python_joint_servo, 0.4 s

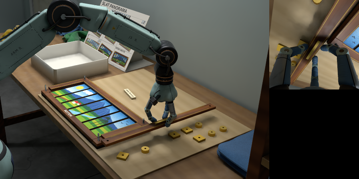R joints 27 37 73 5 60 -120, 519 -274 865, 0 -1 -100, -1 100 -1, 39, tips 0 -28 146, 22 16 144, -22 16 145. Torso joints 177. Base. Camera -246 -1220 1561, 51 75 -43, 83 -55 2
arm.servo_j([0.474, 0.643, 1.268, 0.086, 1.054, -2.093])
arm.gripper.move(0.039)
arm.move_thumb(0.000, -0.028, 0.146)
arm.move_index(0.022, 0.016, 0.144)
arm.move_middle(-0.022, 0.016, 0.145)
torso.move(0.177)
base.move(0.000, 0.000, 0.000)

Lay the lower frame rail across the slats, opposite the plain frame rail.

arm.servo_j([0.453, 0.480, 1.376, 0.077, 1.108, -1.936])
arm.gripper.move(0.024)
arm.move_thumb(0.000, -0.020, 0.144)
arm.move_index(0.020, 0.012, 0.144)
arm.move_middle(-0.019, 0.011, 0.143)
